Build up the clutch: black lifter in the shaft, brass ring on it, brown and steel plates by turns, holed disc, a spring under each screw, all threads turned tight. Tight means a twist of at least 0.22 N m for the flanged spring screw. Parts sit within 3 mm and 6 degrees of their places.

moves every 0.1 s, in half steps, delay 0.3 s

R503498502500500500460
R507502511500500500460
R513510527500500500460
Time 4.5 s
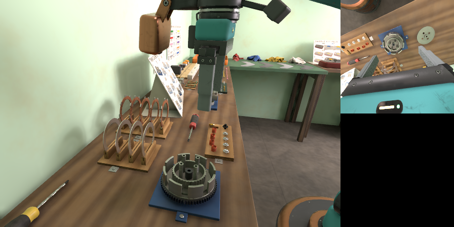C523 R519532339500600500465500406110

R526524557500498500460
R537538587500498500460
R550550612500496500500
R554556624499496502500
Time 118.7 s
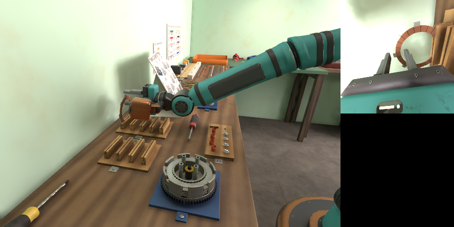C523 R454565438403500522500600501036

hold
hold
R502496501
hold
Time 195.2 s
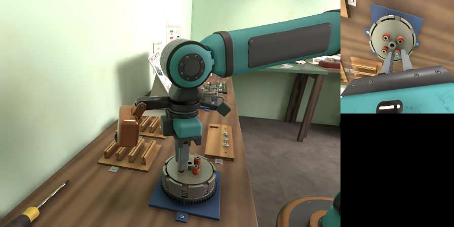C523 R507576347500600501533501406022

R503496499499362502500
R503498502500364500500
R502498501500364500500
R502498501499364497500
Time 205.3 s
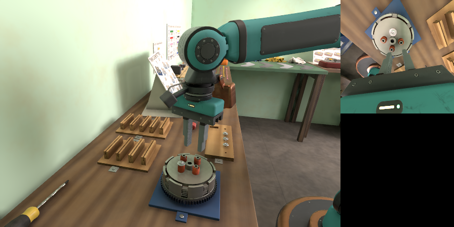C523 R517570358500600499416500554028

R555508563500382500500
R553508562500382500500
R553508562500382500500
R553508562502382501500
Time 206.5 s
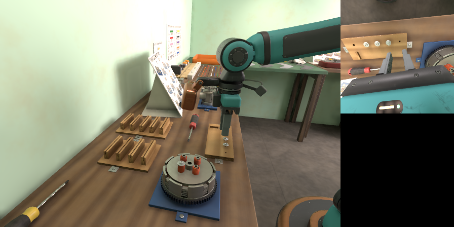C523 R544577391500600500500500400028

R505518503
hold
R502498501
hold
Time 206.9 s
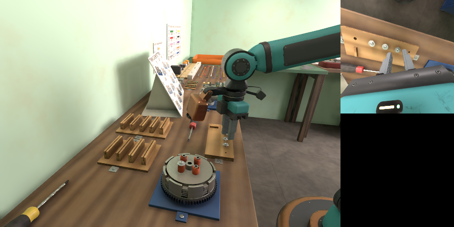C523 R548585397500600500527500404028

hold
hold
hold
R501498498
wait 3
R499504497
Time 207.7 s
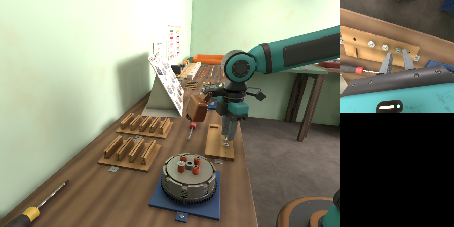C523 R548585397500600500526500404028

R498512496
R497526498500498500500
R498534499
R500534500500498500500
R503530499
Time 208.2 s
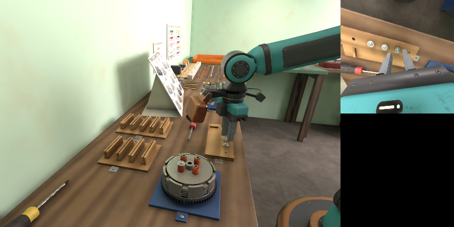C523 R548586396500600500526500404028

R503518499
hold
hold
R502498501500500500472
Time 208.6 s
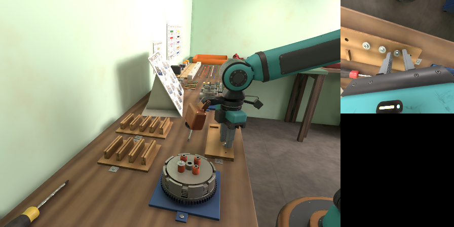C523 R547592396500600500527500404028

hold
hold
hold
hold
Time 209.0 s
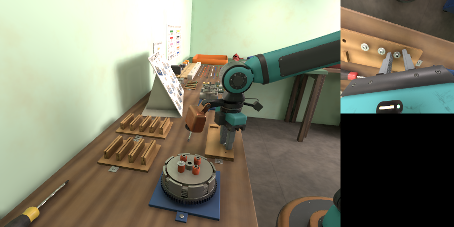C523 R547593396500600500527500404028

hold
R503482499
R501464498
R499442494500496500500
R494434487500488500500
R481438469500462500500
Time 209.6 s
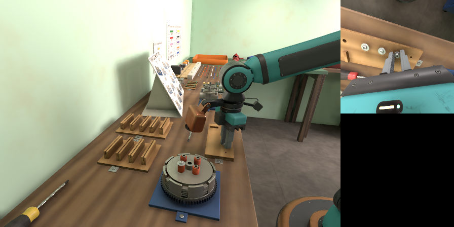C523 R547593396500600500527500404017

R472448451500432500500
R465460440500408500500
R463470439500396500500
R463472439498390499500
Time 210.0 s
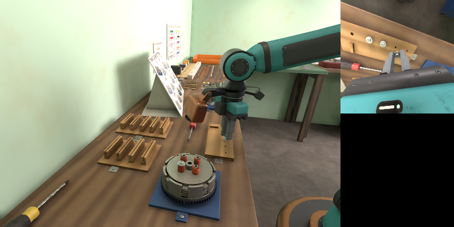C523 R546583394500600500535500406017

R465476440498390499500
R465476440498390499500
R465478440498390499500
R465478440500388500500
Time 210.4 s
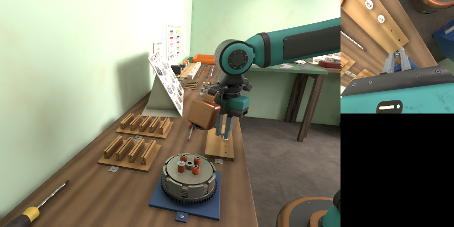C523 R539577383500600501582500442017

R463478439500388500500
R463478439499388502500
R465476440498390499500
R465478440498390499500
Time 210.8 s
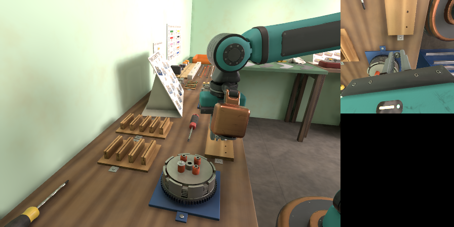C523 R533573373500600501600500506017

R465478440498390499500
R463480439500388500500
R463482439500392500500
R464492437500406500500
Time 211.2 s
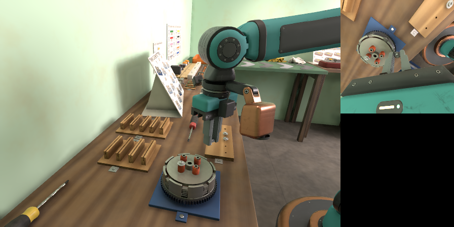C523 R526569362500600500574500568017

R465502440500428500500
R475516458500456500500
R486524477
R499518494
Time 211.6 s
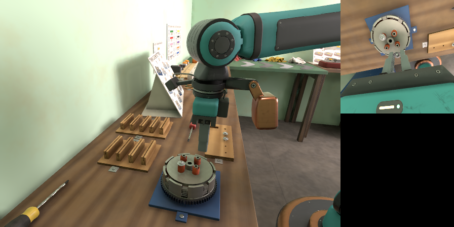C523 R519567351500600500517500598017

R503508499499500502500
hold
hold
hold
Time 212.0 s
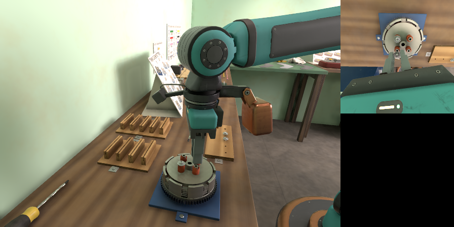C523 R516570345500600501498499600017

R502500501
R502502501
R502506501
R502508501
R502508501
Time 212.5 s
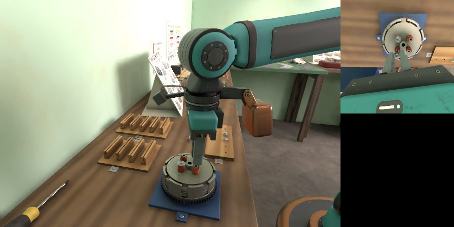C523 R516571345500600500498500600017

R504506500
R504504500
R504504500
R502502501
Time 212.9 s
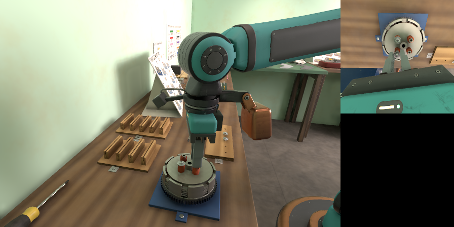C523 R516573345500600500498500600017

hold
hold
hold
hold
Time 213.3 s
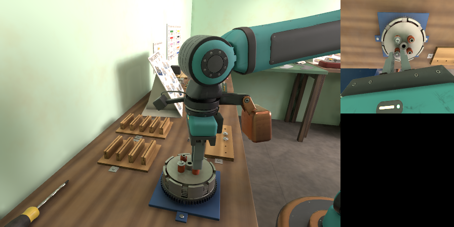C523 R516574345500600500498500600017

hold
hold
R503496502
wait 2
R503504502
R502508501500508500500
R502508501500546500500
R502502501500590500500
R503500502500624500500
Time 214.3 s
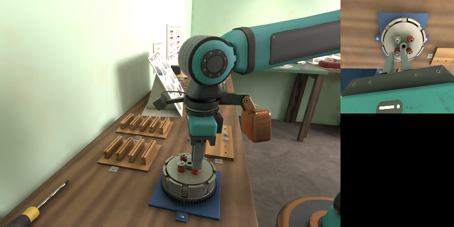C523 R516574345500600500498500600017

R503500502500634500500
R503500502500636500500
R503500502500636500500
R503500502500636500500
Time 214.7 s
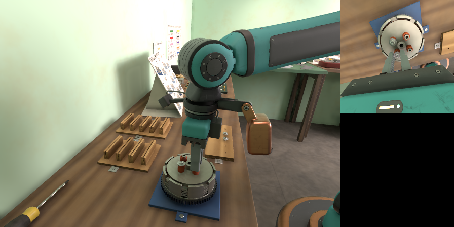C523 R516575345500600500540500591017

R503500502500636500500
R503500502500636500500
R503500502500638500500
R503500502500638500500
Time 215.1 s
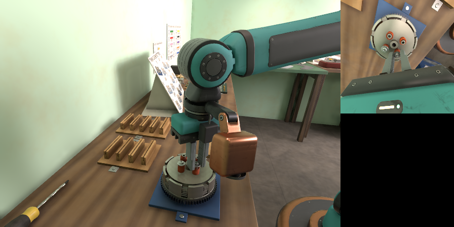C523 R516575345500600500595500532017

R503500502502638501500
R503500502502636501500
R503500502502636501500
R503500502500636500500
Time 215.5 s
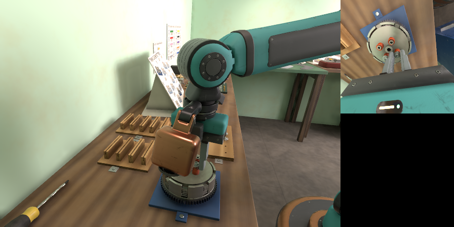C523 R516575345500600500587500451017

R503500502500636500500
R503500502502636501500
R503500502502638501500
R503500502500638500500
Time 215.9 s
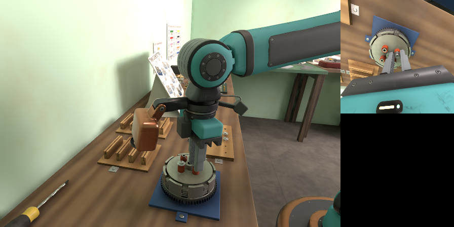C523 R516575345500600500523500403017

R503500502500638500500
R503500502501636498500
R503500502501636498500
R503500502501636498500
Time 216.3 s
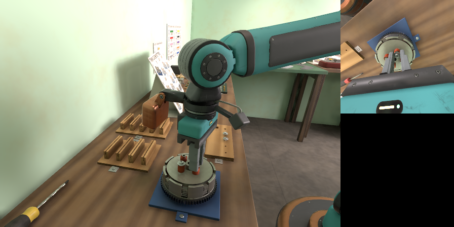C523 R516575345500600500443500418017

R503500502500636500500
R503500502500636500500
R503500502500636500500
R503500502500638500500
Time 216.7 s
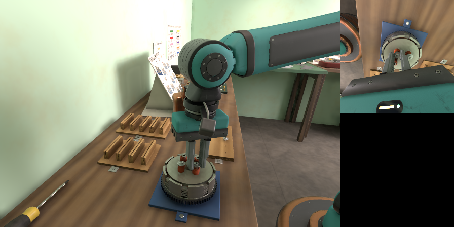C523 R516575345500600500401500487017

R503500502500630500500
R503500502500592500500
hold
hold
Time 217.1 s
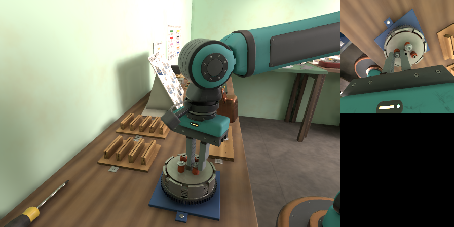C523 R516575345500600500424499565017

hold
hold
hold
hold
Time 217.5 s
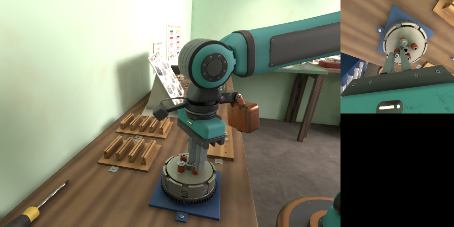C523 R516575345500600500455500589017

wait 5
R502500501498454499510
R502500501498406499505
R502498501500372500500
R504496500500364500500
R504496500502364501500
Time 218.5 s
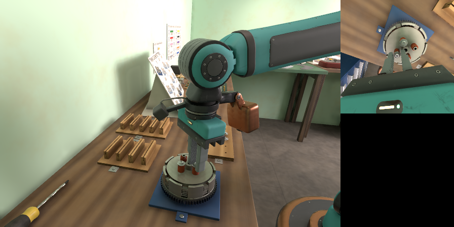C523 R516575345500600500451500587027

R503496499500362500500
R502496501500362500500
R502496501500362500500
R503498502499364502500
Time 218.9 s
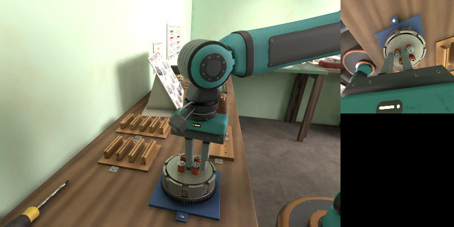C523 R516576345500600500403500526022

R503498502499364502500
R503496502499364502500
R502496501500364500500
R502496501500364500500
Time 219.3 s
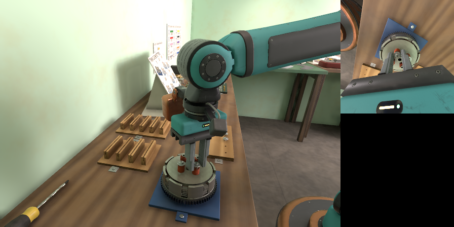C523 R516575345501600500416501445022

R502498501500362500500
R502496501499362502500
R503496502500364500500
R503496502500364500500
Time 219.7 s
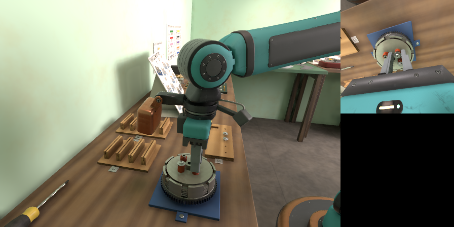C523 R516575345500600500484500401022

R502498501498364499500
R502498501498362499500
R502496501498364499500
R503496499500364500500
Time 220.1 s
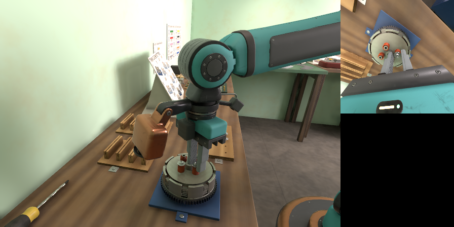C523 R516575345500600501562501422022

R503496499500364500500
R502498501500362500500
R503498502500362500500
R503496502500364500500
